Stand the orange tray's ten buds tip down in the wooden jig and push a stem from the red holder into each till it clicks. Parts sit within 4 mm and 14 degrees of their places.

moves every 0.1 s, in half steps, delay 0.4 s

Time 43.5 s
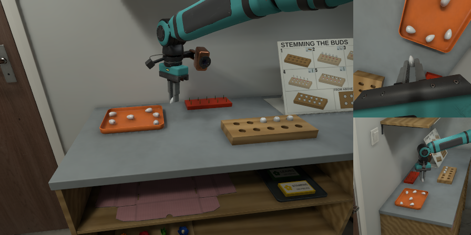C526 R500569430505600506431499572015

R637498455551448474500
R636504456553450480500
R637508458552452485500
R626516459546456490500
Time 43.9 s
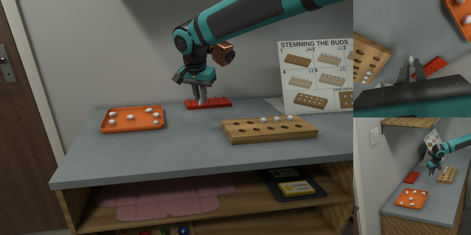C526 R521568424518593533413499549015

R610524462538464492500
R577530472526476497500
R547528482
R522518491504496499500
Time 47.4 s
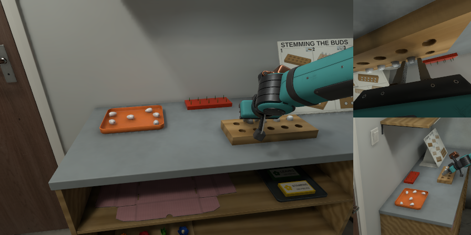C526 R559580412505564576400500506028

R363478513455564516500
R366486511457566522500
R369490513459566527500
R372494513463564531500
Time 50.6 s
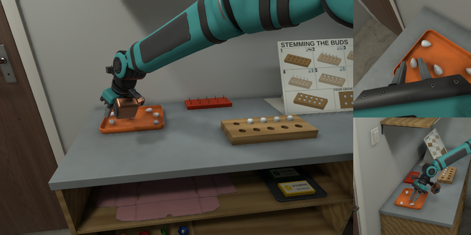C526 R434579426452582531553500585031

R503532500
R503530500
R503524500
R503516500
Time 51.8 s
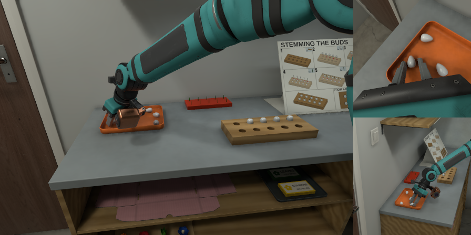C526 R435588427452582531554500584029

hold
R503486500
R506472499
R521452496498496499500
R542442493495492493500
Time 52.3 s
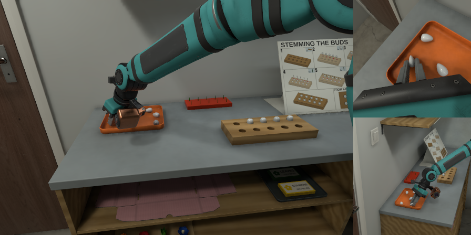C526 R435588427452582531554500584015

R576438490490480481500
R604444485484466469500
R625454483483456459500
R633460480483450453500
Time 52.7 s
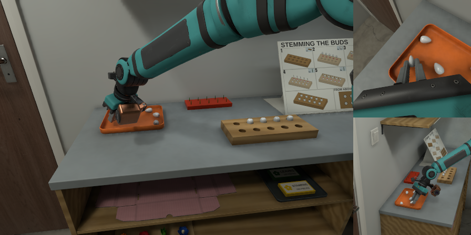C526 R436583426452582530553500585015

R637468480486448448500
R637474480488448445500
R637480479493448444500
R637482480498446442500
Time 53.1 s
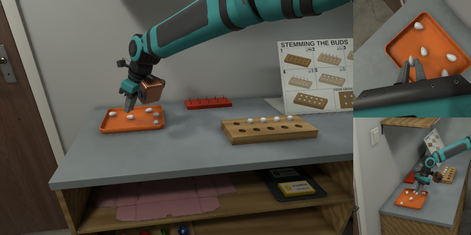C526 R455574424465593514534499594015

R638484480504446443500
R637486482508446442500
R637490480515446445500
R638492479518446445500
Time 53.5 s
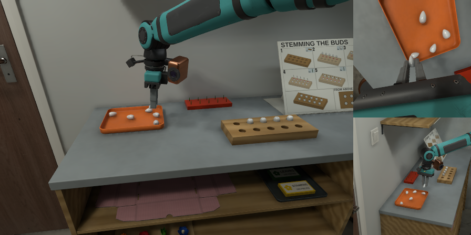C526 R482569420499600501496499600015

R640496481524446447500
R639498481527448449500
R639502480531448453500
R637508479533448455500
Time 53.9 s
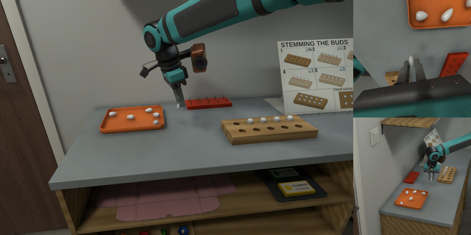C526 R504568417527596510467499594015

R627516479532454463500
R611522481528462470500
R578526488520474482500
R545526492
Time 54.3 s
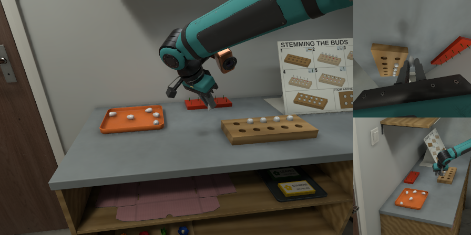C526 R529568413546580537438499578015

R521518497
hold
hold
R501498497
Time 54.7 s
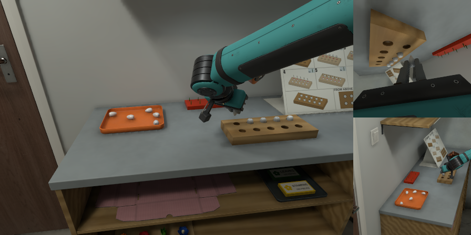C526 R547573411547565560422500562015

hold
hold
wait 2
R499498498
hold
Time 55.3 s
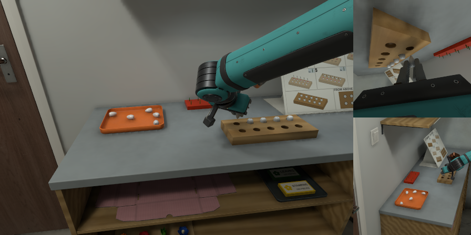C526 R548574410548564560422500562015

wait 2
R502502499
R502506499
R499514498
R499522498
R499526498
R501526497
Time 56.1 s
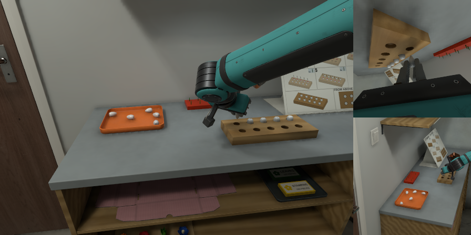C526 R548574410548564560422500562015

R501520497
R501512497500500500513
R502506499
hold
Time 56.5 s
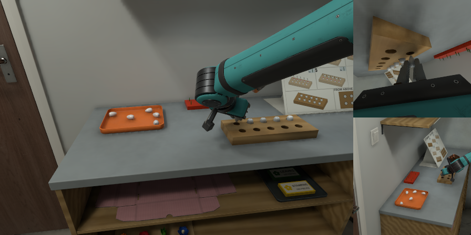C526 R548578410548564560422500562015

hold
hold
hold
R500486500
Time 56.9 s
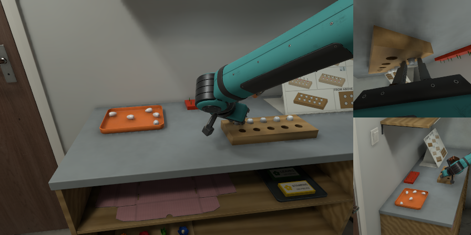C526 R548581410548564560422500562028

R497472499
R484454503497502504500
R462444509493508508503
R427446519482520517500
R397456527472532529500
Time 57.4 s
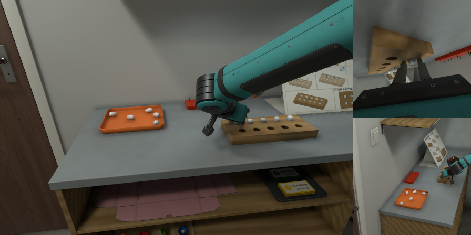C526 R548580410548564560422500562028

R378468533463542539500
R371478534461546546500
R369486534464546549500
R371492533467546552500
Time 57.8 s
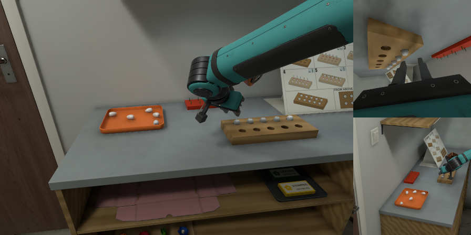C526 R542572412547569554425499566031

R372496532472548555500
R373498533476548559500
R373502533480548561500
R375504533484546561500
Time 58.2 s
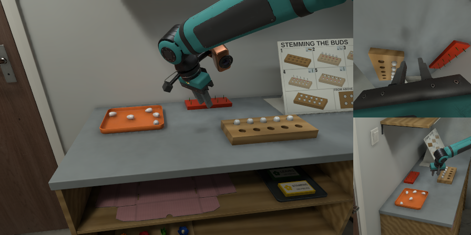C526 R519568418537590525446499584031

R373510532488546562500
R373514533493548562500
R370518533499548564500
R372522535503546563500
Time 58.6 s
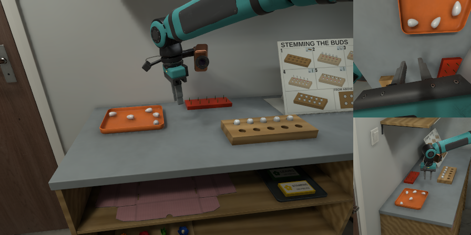C526 R495568424508600503473499596031

R383530531506540554500
R399536527507534545500
R430536519506522529500
R459532509503512517500
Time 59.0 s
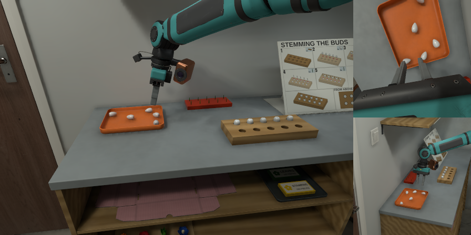C526 R472570430471596501502499600031

R484518505
R497508499
hold
hold
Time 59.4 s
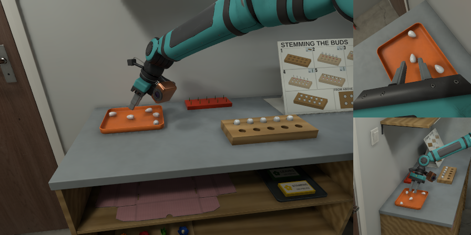C526 R452577436446583514525500597031

hold
R503500501
R503506501
R502518499
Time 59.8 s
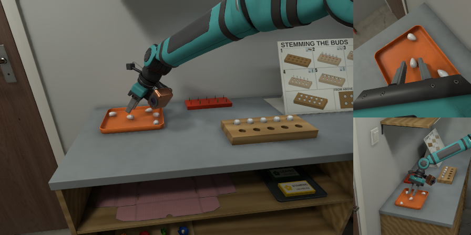C526 R450579436444582515526500597031

R502526499
R502532499
R502532499
R502526499
R502516499
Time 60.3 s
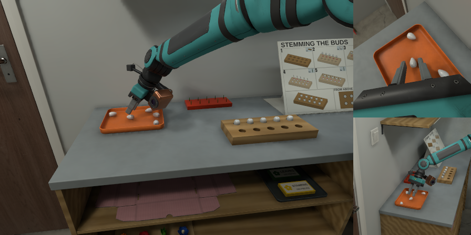C526 R450581436444582515526500597031

R502506499
hold
hold
R502496499500500500483
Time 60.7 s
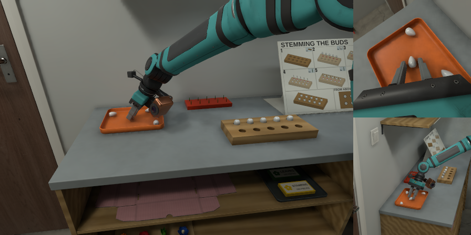C526 R450588436444582515526500597031

hold
hold
hold
hold
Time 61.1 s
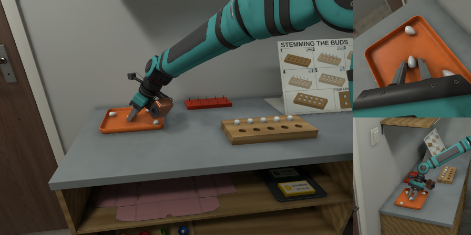C526 R450588436444582515526500597031

hold
R502486499500500500497
R506472498500500500496
R525454494501496497509
R550444489499492491500
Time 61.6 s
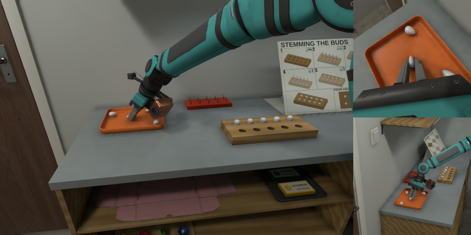C526 R450588436445582515526500597015

R585442481496482483500
R612448474495472473500
R630458471495464465500
R640466470498460460500
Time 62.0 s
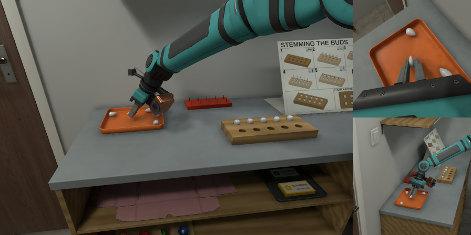C526 R452583436445582514525500597014

R643472469499458457500
R644476468502456453500
R644480467505456454500
R643480467508456454500
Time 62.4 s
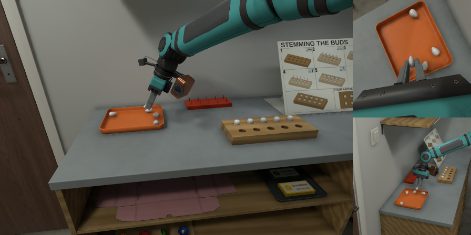C526 R472575431458591504507499600015

R642484466512456455500
R643486466515456454500
R645488466519456455500
R644490468522456457500
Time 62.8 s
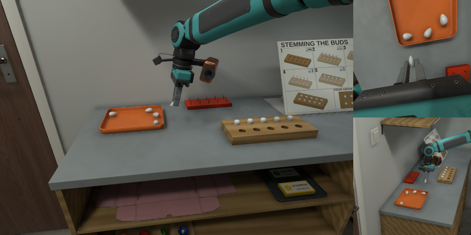C526 R498571426484599498480499598015

R645490467525454459500
R645492468526454461500
R645494468529456463500
R645498467533456466500
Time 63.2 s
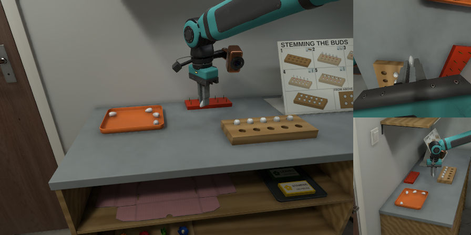C526 R524568420511599507453499588015

R645500466535456468500
R643502466536456470500
R643506467535456473500
R641510468537458476500
